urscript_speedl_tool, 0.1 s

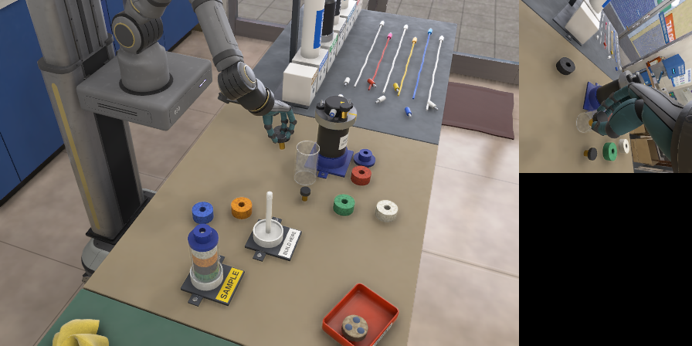R 59 699 932, 15 98 -11, 75 -4 66, 17, tips 13 22 104, 18 51 106, 3 53 105. Base. Camera 830, 1 66 75, 100 -1 0

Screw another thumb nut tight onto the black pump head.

speedl(in_tool([-0.073, 0.118, -0.179, -0.04, -0.03, -0.21]), a=5)
rq_move(248)
set_thumb([0.000, 0.000, 0.000])
set_index([0.000, 0.000, 0.000])
set_middle([0.000, 0.000, 0.000])
set_base([0.000, 0.000, 0.00])
